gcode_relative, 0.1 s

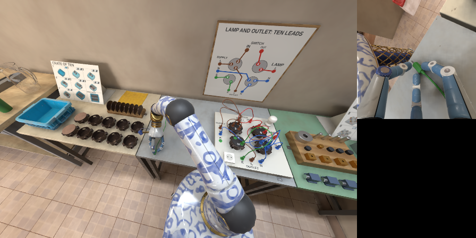R 286 369 24, -66 -5 -75, 75 3 -66, 24, tips 0 -20 147, 17 10 146, -17 10 147. Base. Head 12 52. Camera 14 166 716, 61 12 -78, 20 -98 0

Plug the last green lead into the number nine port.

G91 G1 X-0.8 Y0.4 Z-3.1 A0.0 B0.0 C0.0 S23.8
